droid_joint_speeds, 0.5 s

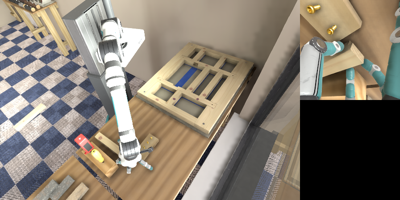R joints 57 72 52 -10 68 55, 384 -573 35, -25 8 -97, -29 -96 0, 47, tips 0 -32 147, 107 -35 135, 18 26 146, -18 26 146, -109 -36 132. Torso joints 732. Base. Camera 689 -799 900, -32 55 -77, 92 37 -11

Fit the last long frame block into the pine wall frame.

[-0.01, -0.15, 0.16, 0.00, 0.00, 0.01, 0.67, 0.000, -0.006, -0.002, 0.008, -0.001, -0.008, 0.005, 0.005, 0.000, -0.004, 0.006, 0.000, -0.001, 0.001, -0.003, 0.000, 0.000, 0.000, 0.000]
